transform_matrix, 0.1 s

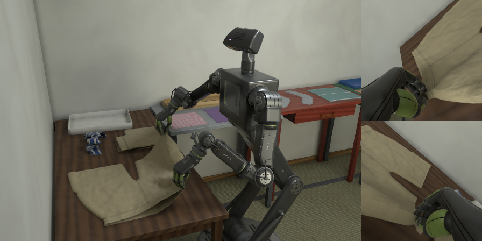R 386 -202 172, -1 0 -100, 100 0 -1, 0, tips 17 46 122, 24 56 126, 4 54 124, -12 50 122, -27 51 109. L 437 221 111, 0 0 -100, -100 -1 0, 0, tips 18 -45 121, 23 -58 126, 4 -55 124, -12 -52 122, -28 -54 109. Base. Camera 846 1404 899, -30 -88 -37, -94 33 -1
right matrix: 0.004 1.000 -0.005 0.386 1.000 -0.004 0.001 -0.202 0.001 -0.005 -1.000 0.172; gripper: 0.000; thumb: 0.017 0.046 0.122; index: 0.024 0.056 0.126; middle: 0.004 0.054 0.124; ring: -0.012 0.050 0.122; little: -0.027 0.051 0.109
left matrix: 0.006 -1.000 -0.001 0.437 -1.000 -0.006 -0.002 0.221 0.002 0.001 -1.000 0.111; gripper: 0.000; thumb: 0.018 -0.045 0.121; index: 0.023 -0.058 0.126; middle: 0.004 -0.055 0.124; ring: -0.012 -0.052 0.122; little: -0.028 -0.054 0.109
base: 0.000 0.000 0.000

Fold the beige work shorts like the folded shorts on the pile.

right matrix: 0.004 1.000 -0.015 0.392 1.000 -0.004 0.003 -0.202 0.003 -0.015 -1.000 0.195; thumb: 0.018 0.066 0.111; index: 0.020 0.039 0.119; middle: 0.005 0.048 0.121
left matrix: 0.006 -1.000 -0.003 0.432 -1.000 -0.006 -0.002 0.221 0.002 0.003 -1.000 0.124; thumb: 0.019 -0.065 0.111; index: 0.020 -0.041 0.118; middle: 0.004 -0.051 0.121; ring: -0.012 -0.053 0.122
